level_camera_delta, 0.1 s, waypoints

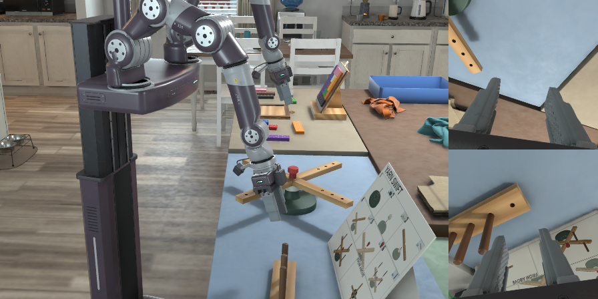R 144 643 1275, 29 95 -15, 44 0 90, 38. L 228 499 1912, 31 95 7, -19 0 98, 54. Base. Camera 808, 0 34 94, 100 0 0

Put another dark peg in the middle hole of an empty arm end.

R481524437499516499500 L500500500500501501500
